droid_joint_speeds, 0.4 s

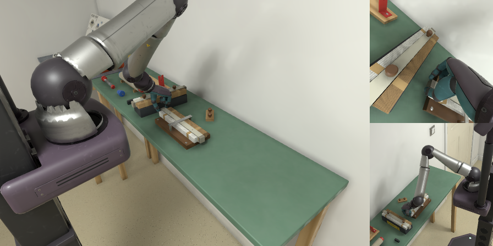R joints -8 69 43 105 61 -58 -50, 471 285 44, 1 -1 -100, 100 -5 1, 12, tips 15 28 124, 15 66 126, 6 45 63, -10 43 56, -22 42 51. Torso joints 831. Base. Camera -29 -531 594, 50 66 -56, 77 -63 -5

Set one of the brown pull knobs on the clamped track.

[0.39, -0.21, 0.00, 0.07, -0.28, 0.66, -0.67, 0.76, -0.001, -0.007, 0.001, 0.000, 0.005, 0.001, 0.000, -0.001, 0.021, 0.002, -0.007, 0.014, 0.000, -0.005, 0.012, 0.000, 0.000, 0.000, 0.000]
